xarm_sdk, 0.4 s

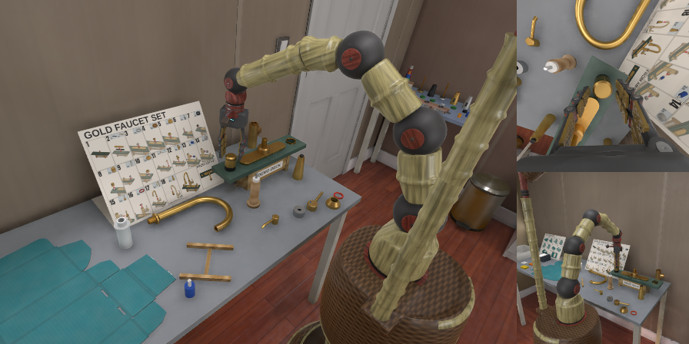R 675 117 175, 2 1 -100, 84 54 2, 55. Base. Camera -116 774 818, 57 -59 -57, -67 -74 9
arm.set_servo_cartesian([674.8, 117.3, 175.5, 178.8, 0.2, 122.5])
arm.set_gripper_position(351)
base.move(0.0, 0.0, 0.0)

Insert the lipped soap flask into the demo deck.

arm.set_servo_cartesian([670.5, 142.5, 224.8, 178.8, 0.4, 124.1])
arm.set_gripper_position(280)
base.move(0.0, -0.2, 0.0)
